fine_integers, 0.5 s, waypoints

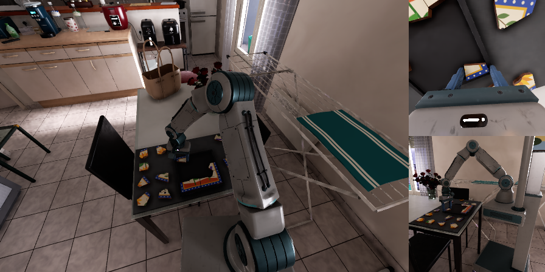R 482 255 793, 0 1 -100, 14 99 1, 61. Base. Camera 3 147 1490, 68 -3 -74, -4 -100 0
48211,25535,79280,-2175,-31329,-107,6108,0,0,0

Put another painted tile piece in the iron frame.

47452,26676,81672,-2383,-31305,-100,6106,14,2,-4
